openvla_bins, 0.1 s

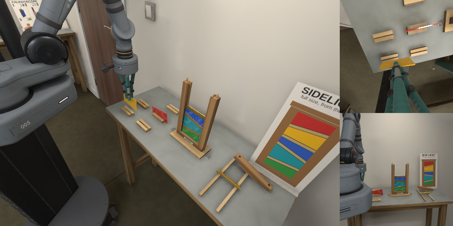R -195 -78 827, -7 77 63, 95 23 -18, 8. Base. Camera 591, 7 -77 -63

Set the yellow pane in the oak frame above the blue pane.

141 122 112 128 128 128 14 128 128 128
